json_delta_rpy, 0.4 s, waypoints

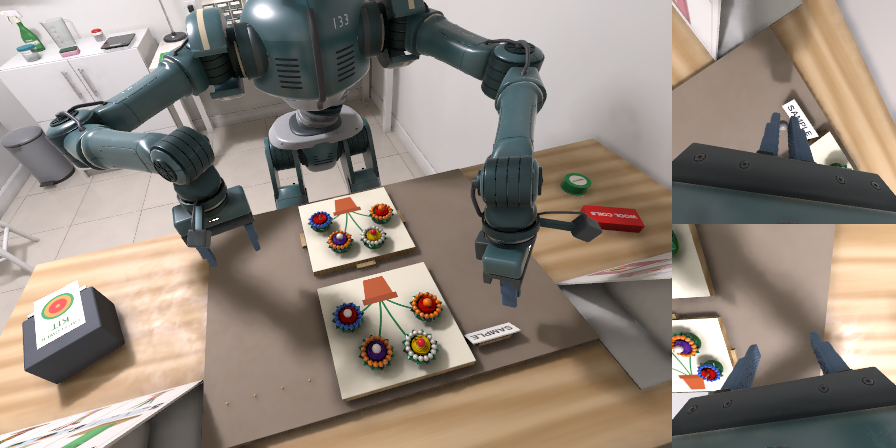R 462 -240 126, 0 0 -100, 18 -98 0, 70. L 658 193 93, 28 16 -95, 68 -73 8, 13. Base. Camera 857 -102 568, -67 9 -74, 23 97 -9

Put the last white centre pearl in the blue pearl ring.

{"right": {"position": {"x": -0.1, "y": 0.1, "z": 0.2}}, "left": {"position": {"x": -93.8, "y": -80.0, "z": 20.0}, "rotation": {"roll": -0.2, "pitch": 0.2, "yaw": -25.1}, "grip": 0.00}, "base": {"forward": -0.1, "left": 0.0, "turn_left": 0.0}}
